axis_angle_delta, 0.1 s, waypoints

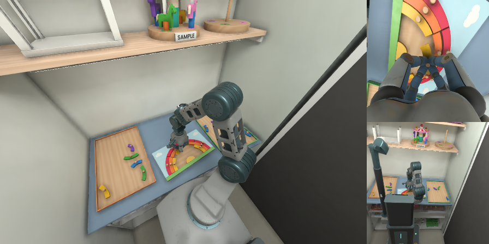R 412 -43 81, 0 -1 -100, 97 -26 0, 7, tips 0 -13 157, 13 0 157, 0 13 157, -13 0 157. Base. Camera 12 128 784, 62 -30 -73, -44 -90 0

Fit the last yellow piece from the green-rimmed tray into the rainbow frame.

position: 0.1 1.1 -0.7; rotation: 0.22 -0.11 0.97 2.1; gripper: 0.0; thumb: 0.0 0.8 -0.4; index: -1.5 0.0 -0.8; middle: 0.1 -1.5 -0.9; ring: 1.3 0.0 -0.8
base: 0.0 0.0 0.0
